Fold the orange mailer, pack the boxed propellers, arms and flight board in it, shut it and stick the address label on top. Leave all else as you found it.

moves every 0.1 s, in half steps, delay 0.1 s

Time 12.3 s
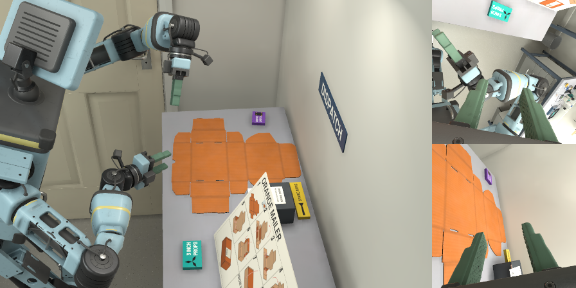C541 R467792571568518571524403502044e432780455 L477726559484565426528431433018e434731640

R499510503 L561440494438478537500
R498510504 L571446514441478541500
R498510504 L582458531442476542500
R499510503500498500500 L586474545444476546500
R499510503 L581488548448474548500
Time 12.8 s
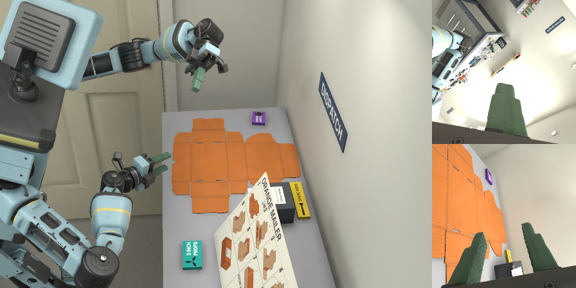C541 R467795572568517571523403502044e431783456 L497713564489509401567427486000e437742638

R498512504 L571498544452470547500
R498512504501500497500 L554502536457466547500
R498512504 L540504529459464548500
R498512504 L531504523459462548500
R498510504 L530506521459460548500e472556561
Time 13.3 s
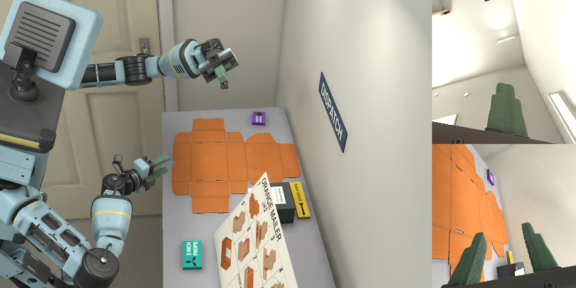C541 R466798573568516572522402502044e430786457 L511713573521473406588464530000e434764651

R499510503 L527508520461460547500
R499512503 L526508521464462544500
R499512503501498497500 L523508521464464544500
R499510503 L521506522463464543500
R499510503 L523510525463462545500
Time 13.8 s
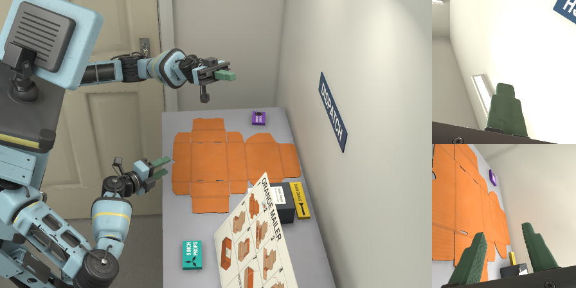C541 R466801574567515572521402502044e429788457 L518716578565464433576519563000e428759665

R498510504 L527516530462460548500
R498512504 L525518531460458549500
R499512503e500504504 L523522528461458551500
R499512503e500502504 L520524528461460551500
R500510504501500497500 L518528529461460551500
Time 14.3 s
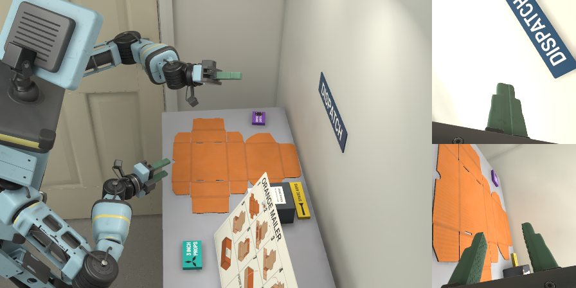C541 R466804575567515572520402502044e429790459 L524722586597489478523573564000e429743662

R499512506 L521538532463462553500
R499512503 L522556538464464554500
R499512503500498500500 L522576545465468553500
R499512503 L520594549470476550500
R499512503 L515602550474480548500
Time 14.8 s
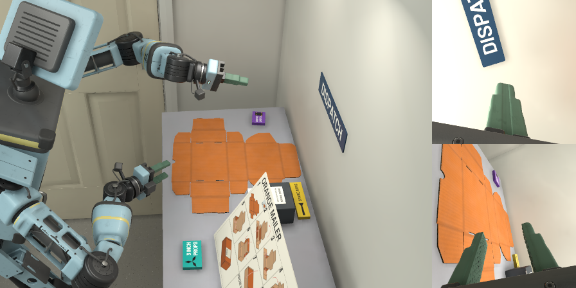C541 R466807576567514573519402502044e428792459 L530737596595531504470587539000e433742653

R499510506501500497500 L507604548477482546500
R498510504 L495608541479486545500
R499510503 L485610536482486545500
R499508503 L476608532483486547500e503524498
R499506503 L462606527485486547500e501524502
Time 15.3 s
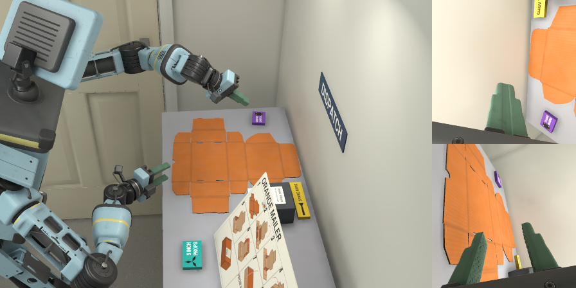C541 R465810577567513573518402501044e427795460 L529766607571570506430570514000e434750653

R499506503 L451602524486488549500e499528503
R501504502 L441598519488488551500e498530501
R500504500 L430590517490490551500e498528501
R498506501 L419586514492492555500e498530501
R498506501499498498500 L418570513493494552500e498526501
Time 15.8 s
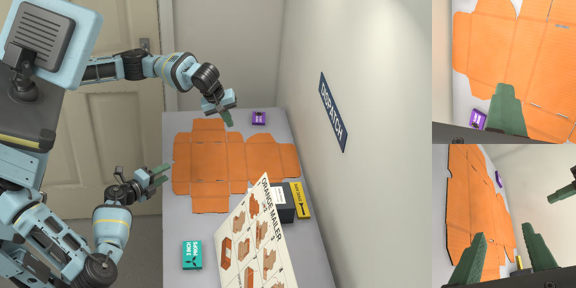C541 R465811577567513573518402501044e427796461 L513794613530595502405530499000e434758653

R498506501 L424558511496496545500
R500504500 L446538509497498533500
L475518502499498517500
hold
hold
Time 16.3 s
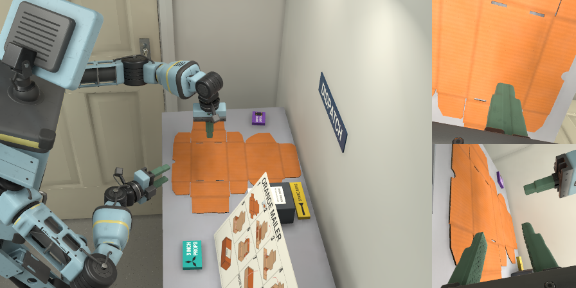C541 R465812578567513573517402502044e427796461 L499805615500600500400500496000e433762653

hold
E493501
E470504
E438507
E405511
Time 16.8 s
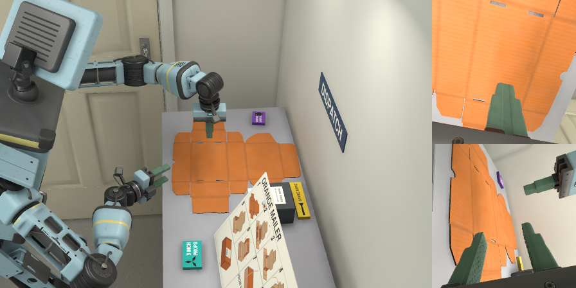C541 R465812578567513573517402502044e427796461 L499805615500600500400500496000e433762653

E381514
E370515
E374514
E393512
E425509
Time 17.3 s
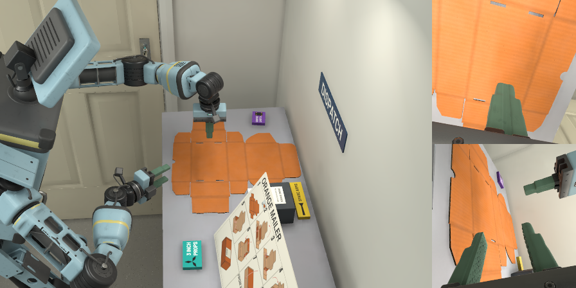C541 R465812578567513573517402502044e427796461 L499805615500600500400500496000e433762653

hold
hold
hold
hold
hold
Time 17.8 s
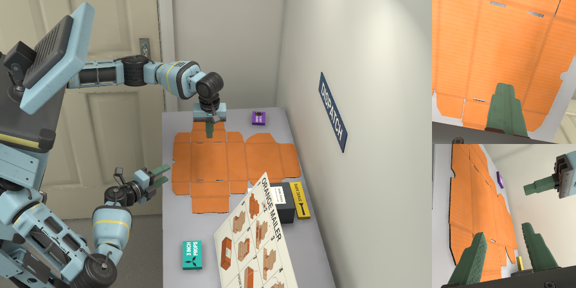C541 R465812578567513573517402502044e427796461 L499805615500600500400500496000e433762653

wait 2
R477508508500502496500 L500534500
R454514518501506490500 L498570500
R438520522501508488500e479552532 L498592500
R427520525501506486500e474554538 L498594500
R425526527501506484500e468560541 L498578498
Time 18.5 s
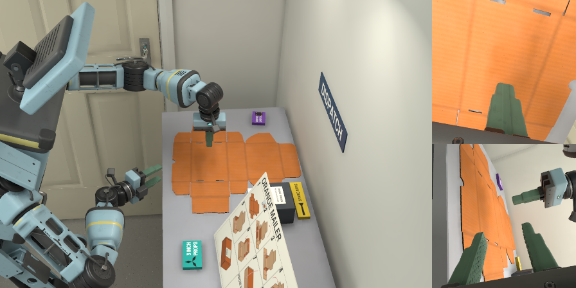C541 R455816581570508571510401501044e422807467 L499820615499600500400499496000e432771653

R433532528501508486500e464558543 L498554498
R451548528501506490500e466548541 L498536500
R471562527501502492500e471538535 L500526500
R492564523e479526528 L500522500
R502552516500500500500e488516521 L500518500
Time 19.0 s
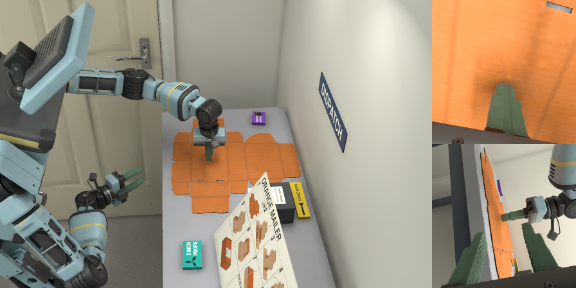C541 R441830590574500568500400500044e414819477 L499833615499600500400499496000e431776652

R505530507e495506510 L500512500
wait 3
R502500500
hold
R504500500
hold
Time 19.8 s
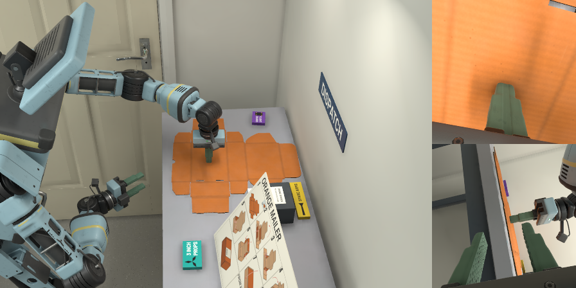C541 R442834590574500567500400500044e413820479 L499834615500600500400500496000e431776652

hold
hold
R511500511 L484508499
R524500520 L466508497
R530500527 L454508496
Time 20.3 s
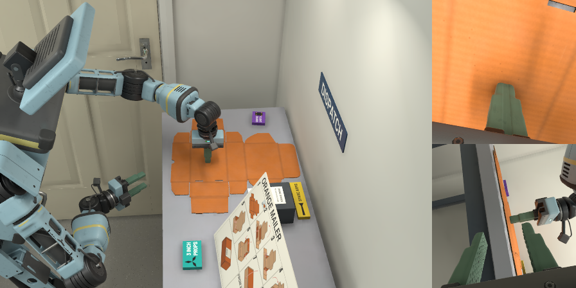C541 R445834592574500567500400500044e414819481 L496834614500600500400500496000e430777655

R529500529 L450508495
R524498522 L450508495e481506534
R517498516 L450508495
R513502511 L448506495
R511502511 L450506495
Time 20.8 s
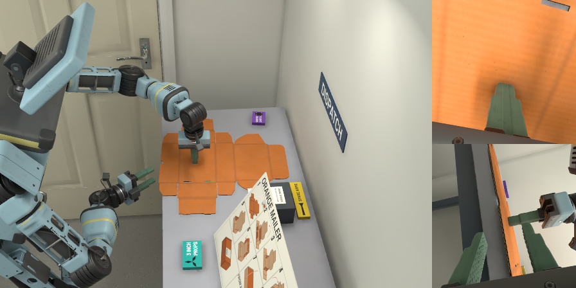C541 R451834598574500567500400500044e416819486 L483834613501600500400501496000e425779664

R509500509 L454506498
R509500507 L460506498
L476506498
L490506499
R500500500
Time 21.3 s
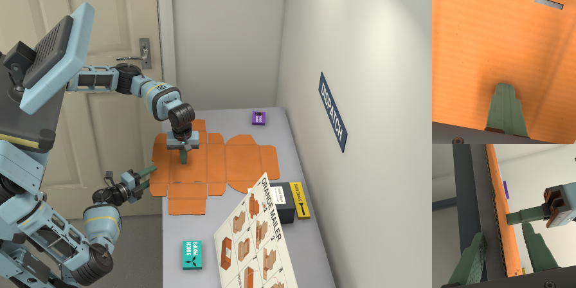C541 R453834600574500567500400500044e417819487 L476834612500600500400500495000e422781668

hold
hold
hold
R498500500
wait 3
R500500500500500500460
R500500500500500500460
R500500500500500500460
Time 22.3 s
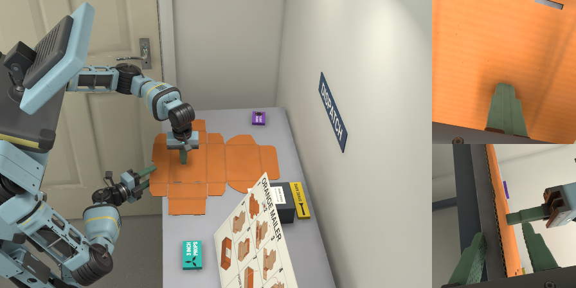C541 R452834600574500567500400500031e417819487 L476834612500600500400500495000e422781668

R500500500500500500469
hold
hold
R500494498501500510500e508494497 L506492505498500500500
R497488494499500528500 L521466510494500499500
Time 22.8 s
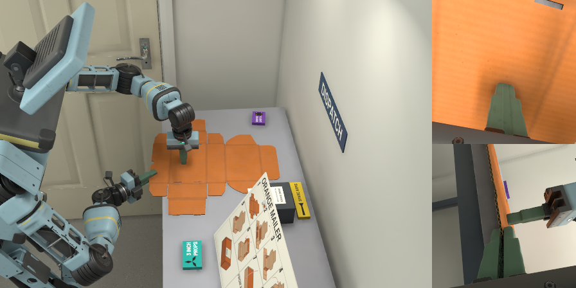C541 R452833599574505567507400500003e418818487 L477832613500600499400500496000e422780668

R491482487498500546500 L551456513482498498500
R484478480498500560500e528470479 L580470507464496499500
R478480476498498564500e534462475 L594486505454496498500
R475484471496496562500e531460473 L592494503454496496500
R469486465496498562500e527460468 L582498500458496496500
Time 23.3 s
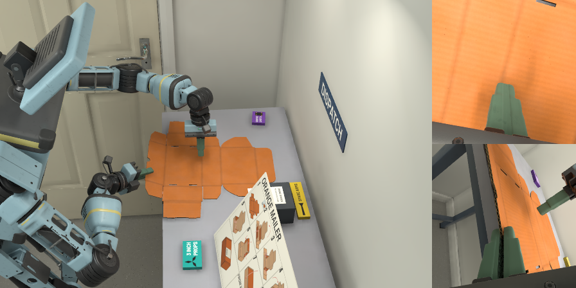C541 R447828594562539568552414502003e424810480 L496826615502595468400500493000e425779664

R464486458496498564500e527456464 L562502500468496497500
R458488452496496566500e526452456 L544506500480498496500
R453490445494494568500e519448450 L526514500488498497500
R451490445494496566500e511450447 L512520499494498499500
R455492450495496558500 L504522498
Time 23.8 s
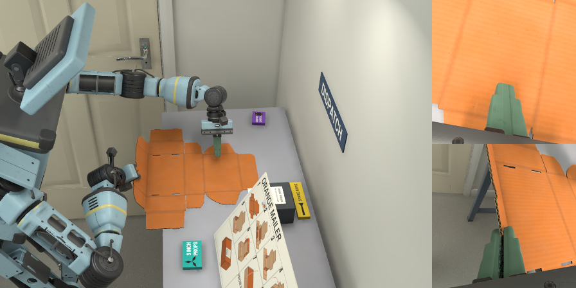C541 R436823580527568568590458507003e430798467 L507828615504587451400500491000e429779655

R466496461494498544500 L502524500
R482500480496498524500 L500522500
L500520500
R500502500498500504500 L500512502
L500512502500500500500
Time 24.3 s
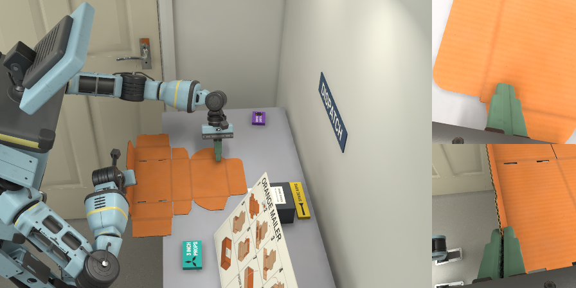C541 R431822575512573567597476509003e429794462 L507832614505587450400500491000e429780654

hold
hold
R508470501497500510500
R520436502496500520500
R536418503496500524500
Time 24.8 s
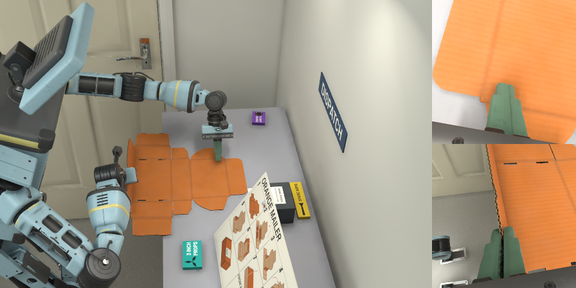C541 R433815575506575566598484510003e433789463 L507832614505586450400500491000e429781654

R552416505498502524500
R570420509498502524500
R583426510498502522500
R597440513498504518500 L498512500
R605458514498504518500
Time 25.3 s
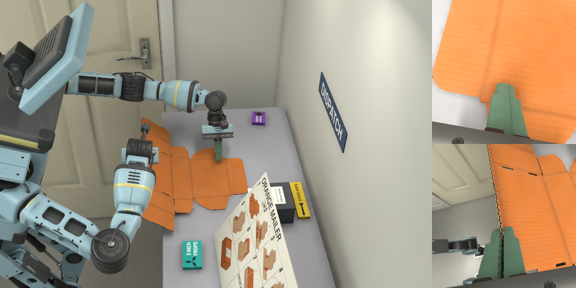C541 R449794576485575564599510511003e441776470 L508832615506586450400501490000e429781654

R609474514496504520500
R609488512496504520500
R603504512496504518500
R599518511497504516500
R587530510497504514500
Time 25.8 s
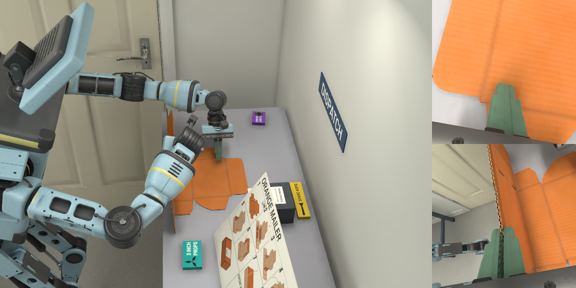C541 R478789579468571563594533511003e447771487 L508832615505586450400501491000e429781654

R573540509497504512500
R566546506497504512500
R562556506497508510500
R560564506497512506500
R546560504498514502500
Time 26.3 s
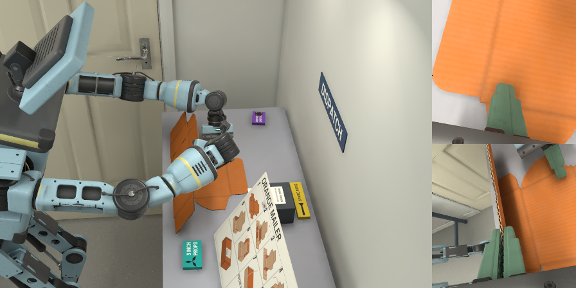C541 R494796581462567564590542509003e449767507 L508832615505586450400501491000e429781654

R522542500
R494512497496502498500
R468490495494496497500e503508452
R450480493495492493500 L499504514
R441478490495492489500 L497490534
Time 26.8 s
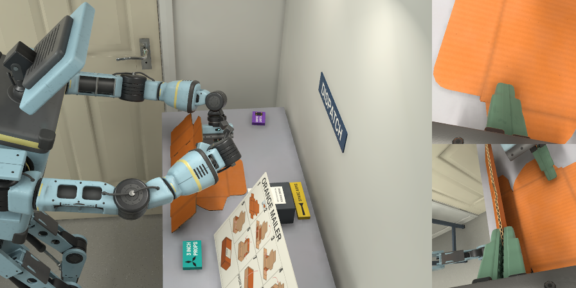C541 R491795581465568565591540507003e449769500 L508832615505586450400500491000e429781654

R437480490495494486500 L497476552500500500500
R430480493498498484500 L498462566496500498500
R420486493498500482500 L496458584496500496500
R413496490498500480500e484506430 L497460598499500494500
R406506491498498478500 L498466602499500494500
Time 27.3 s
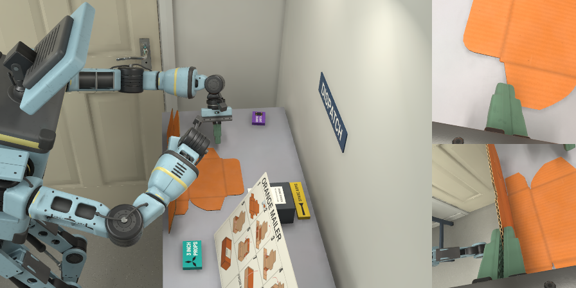C541 R470789579476572565597524509003e446772480 L507823635507585448400503491000e425776664

R413528502498498476500 L498482602497494494500
R428554521499498470500 L497502598495486491500
R451578534499498470500 L494522566495476493500e459518552
R477594536499500472500 L490536517494466499500
R487576533498500476500 L488532483492462501500
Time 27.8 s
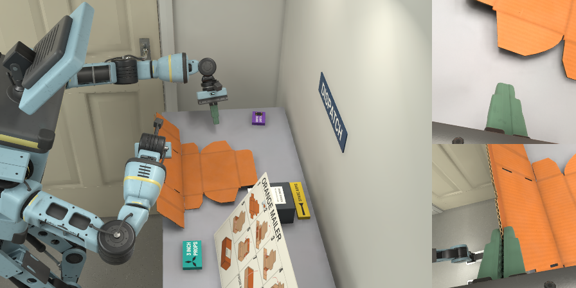C541 R454801584496575566600497509003e442779474 L505824655521582447404507473000e416778676

R497580530498500478500 L488516481494476499500
R509586531498500478500 L495506493498492500500
R517580528500502482500e494532522
R520564522499502486500 L502502500
R513538511
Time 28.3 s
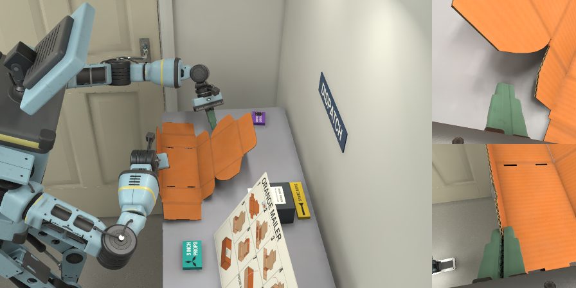C541 R456821592510573568597478509003e440789479 L504827652527581448408506462000e412782680

hold
hold
hold
hold
L500502500
hold
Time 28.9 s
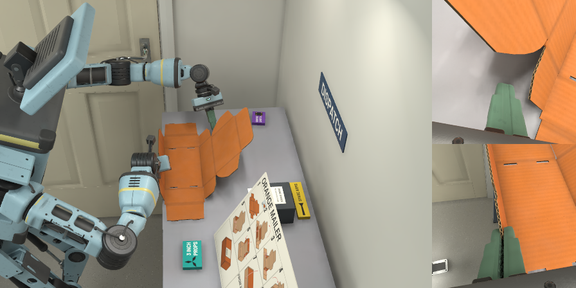C541 R457822593511573568597477509003e440789480 L503826652527581448407506463000e412782680

L500504500
hold
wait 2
R502506502 L502500504
R503506506 L505500509 B498497500
R507506515 L507500513 B497493500
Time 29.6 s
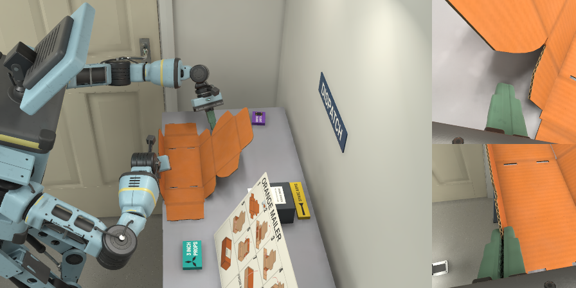C541 R457822593512573567597477509003e440789480 L504826653527581448408506462000e412782679

R506506517 L506500517 B496491500
R508506519 L510500519 B495490500
R508506521 L510502521 B494489500
R508506519 L506502521 B495490500
R505506513 L505500514 B496493500
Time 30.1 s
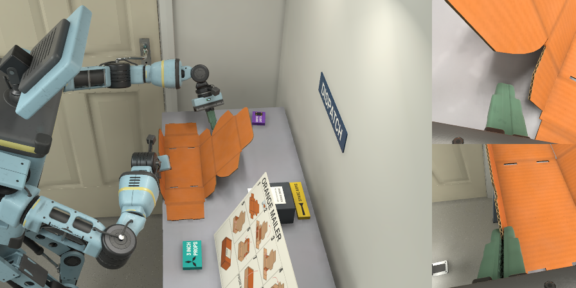C541 R457822593512573567597476509003e439789480 L503826652527581448407506463000e412780672

R503506506 L505502509 B498496500
hold
hold
hold
hold
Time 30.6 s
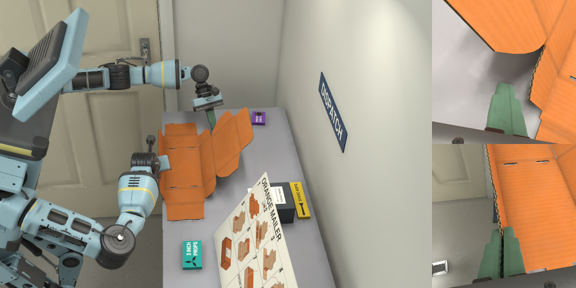C541 R457822593511573567597477509003e439789480 L504827652527581448407506463000e413780670

R500500500500500500500 L489506485
L474510473
L458500478504500504500
L447486487507502507500
L438486476511508509500
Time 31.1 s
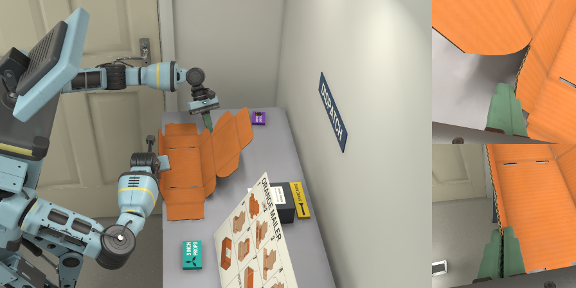C541 R457822593512573568597476509003e438789480 L497826648526582449407506462000e404782677

L441486462515510507500
L453488445520512506500
L470494433524516504500
L493506427526520502500
L511516429524522496500e544496464
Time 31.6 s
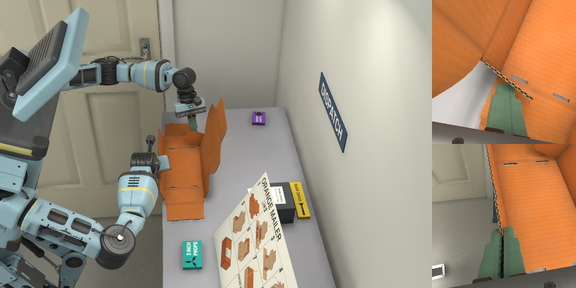C541 R457822593512573567597476509003e438789480 L485824635516592464404507475000e404781678

L524524440519520494500
L528528458513518493500
L520520480
L503506494
L472492503498500498500
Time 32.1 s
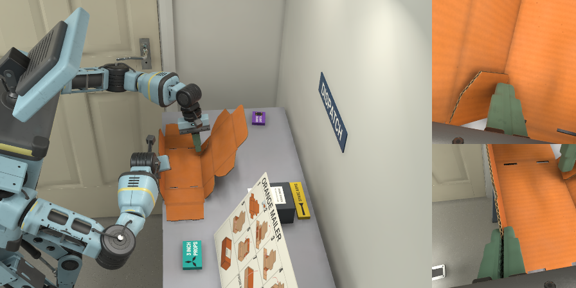C541 R457822593512573567597476508003e439789480 L489829623516595474401513490000e411782671

L443484511494498499500
L427482529486494501500
L425484549482492502500
L430488566485492505500
L437494576491494505500
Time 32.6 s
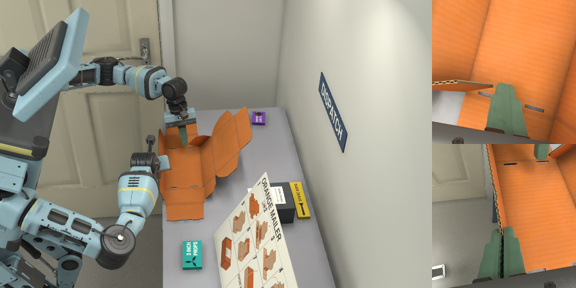C541 R457822593512573567597476509003e438789480 L473825631517592465402512484000e392780686

L444500585499496506500
L448504585505498507500
L436508566508500505500
L424510537
L430510495498500496500
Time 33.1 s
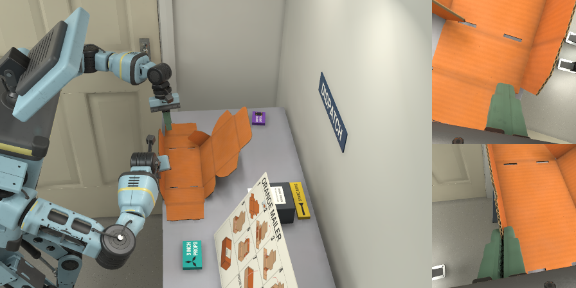C541 R457822593512573567597476509003e439789480 L456826651514594468402508482000e373773697

L452510459493502491500e456476516
L501508446491502489500
L551500451491502489500
L572496459496500498500
L572492461505500509500
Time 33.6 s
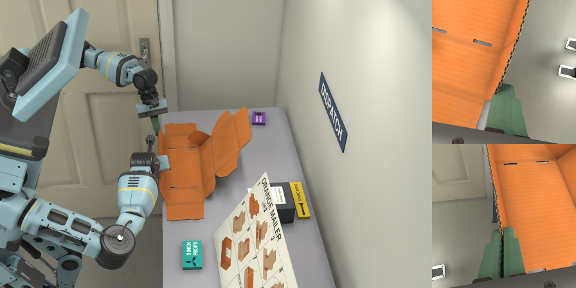C541 R457822592512573567597476508003e439789479 L454827642521590462403515482000e376775695

L556496439507502515500
L531498427506504519500
L501502428504508516500
L480506440501512512500
L479506466499510506500
